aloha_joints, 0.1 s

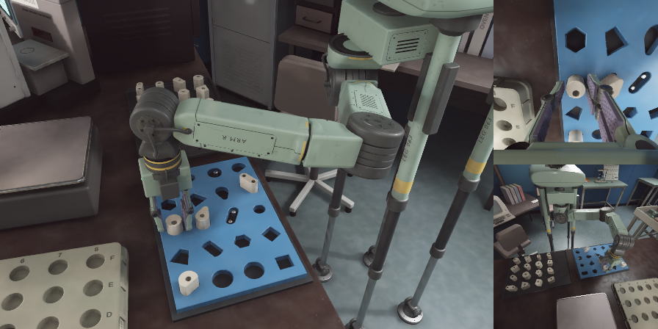R joints -70 101 80 90 78 100 68, 719 216 50, 0 -1 -100, -100 0 0, 39. Torso joints 604. Base. Camera 753 801 659, -23 -73 -64, -95 31 0
[-1.223, 1.765, 1.397, 1.577, 1.367, 1.738, 1.186, 0.33, 0.604, 0.000, 0.000, 0.000]

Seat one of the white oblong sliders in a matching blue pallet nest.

[-1.222, 1.768, 1.395, 1.575, 1.365, 1.741, 1.187, 0.34, 0.604, 0.000, 0.000, 0.000]
